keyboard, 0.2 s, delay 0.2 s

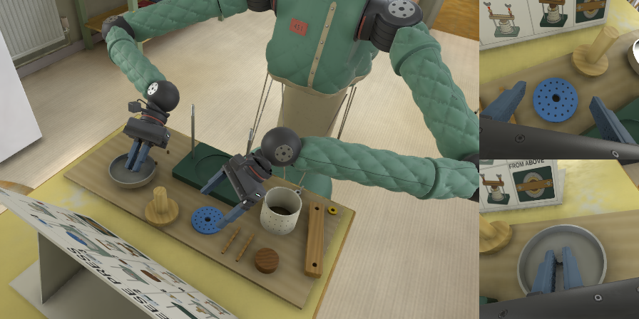R -221 667 643, -29 54 -79, -94 0 34, 11. L -2 641 505, -66 70 -28, -40 0 92, 93. Base. Camera 704, 6 69 72, 100 -9 0

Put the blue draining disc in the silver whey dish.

R> r5 x11
